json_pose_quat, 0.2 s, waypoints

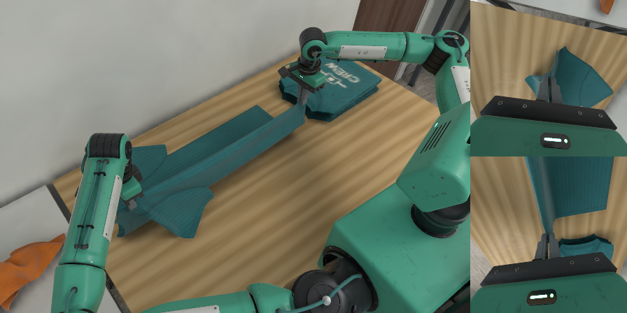R 605 -194 191, -1 0 -100, 99 10 -1, 4. L 540 430 192, 0 0 -100, 99 10 0, 4. Base. Camera -27 489 989, 53 -35 -77, -55 -83 0
{"right": {"position": [0.605, -0.194, 0.191], "rotation": [0.003, -0.670, -0.742, 0.001], "gripper": 0.004}, "left": {"position": [0.540, 0.430, 0.192], "rotation": [0.002, -0.670, -0.743, 0.000], "gripper": 0.004}, "base": [0.000, 0.000, 0.000]}

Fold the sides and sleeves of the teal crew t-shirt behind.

{"right": {"position": [0.628, -0.192, 0.211], "rotation": [0.001, -0.669, -0.743, 0.001], "gripper": 0.000}, "left": {"position": [0.564, 0.432, 0.211], "rotation": [0.003, -0.669, -0.743, -0.002], "gripper": 0.000}}
